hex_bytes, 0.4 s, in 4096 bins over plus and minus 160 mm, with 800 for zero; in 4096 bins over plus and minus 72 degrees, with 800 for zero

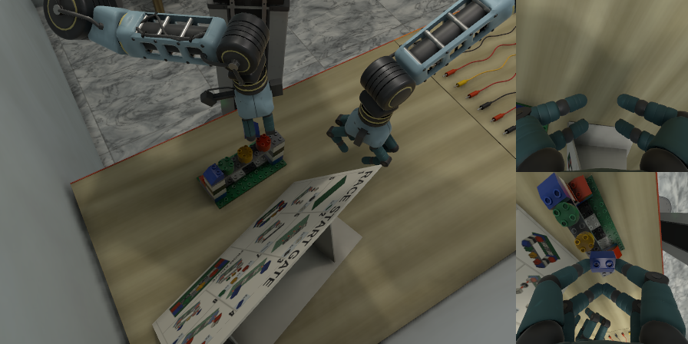R 5 634 452, 12 99 3, -15 -2 99, 25, tips 19 -19 130, 19 21 131, -19 5 125, -19 -5 126. L 218 711 437, 0 100 0, 82 0 -57, 33, tips 19 25 109, 19 -24 109, -19 -25 109, -19 24 109. Base. Camera 792, 0 88 48, 100 0 0

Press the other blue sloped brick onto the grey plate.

6088569637A580B5B2E8A800800800800800800800800800800800800800800800800800800B51800800800800800800800800800800800800800800800
